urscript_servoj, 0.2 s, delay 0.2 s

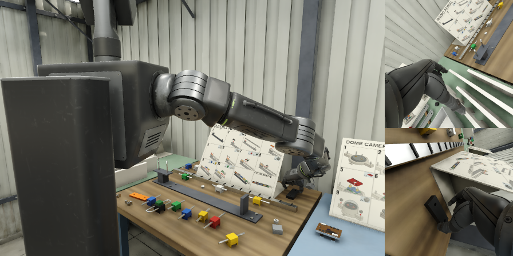R joints 48 60 -74 44 147 -44 -132, 552 -517 30, 46 -20 -87, 39 92 0, 31, tips 13 9 104, 13 70 105, 5 37 63, -8 34 56, -18 33 50. L joints 96 73 -102 103 103 -48 -20, 513 299 235, -1 0 -100, -71 71 0, 60, tips 13 11 103, 13 -88 104, 5 -37 62, -8 -34 55, -18 -32 50. Torso joints 830. Base. Camera -438 -373 454, 94 29 -17, 30 -96 -1
servoj([0.8461, 1.0480, -1.2886, 0.7628, 2.5615, -0.7751, -2.3077]) # right
rq_move(156) # right
set_thumb([0.013, 0.009, 0.104]) # right
set_index([0.013, 0.070, 0.105]) # right
set_middle([0.005, 0.037, 0.063]) # right
set_ring([-0.008, 0.034, 0.056]) # right
set_little([-0.018, 0.033, 0.050]) # right
servoj([1.6730, 1.2768, -1.7796, 1.7999, 1.7914, -0.8425, -0.3559]) # left
rq_move(65) # left
set_thumb([0.013, 0.011, 0.103]) # left
set_index([0.013, -0.088, 0.104]) # left
set_middle([0.005, -0.037, 0.062]) # left
set_ring([-0.008, -0.034, 0.055]) # left
set_little([-0.018, -0.032, 0.050]) # left
set_torso([0.830])
set_base([0.000, 0.000, 0.0000])

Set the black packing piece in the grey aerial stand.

servoj([0.8276, 1.0074, -1.2692, 0.6956, 2.5734, -0.7948, -2.3470]) # right
rq_move(183) # right
set_thumb([0.013, 0.015, 0.105]) # right
set_index([0.013, 0.065, 0.105]) # right
set_middle([0.006, 0.037, 0.062]) # right
set_thumb([0.013, 0.010, 0.103]) # left
set_index([0.013, -0.089, 0.104]) # left
set_middle([0.005, -0.036, 0.063]) # left
set_little([-0.017, -0.032, 0.050]) # left
set_base([0.000, 0.000, 0.0002])
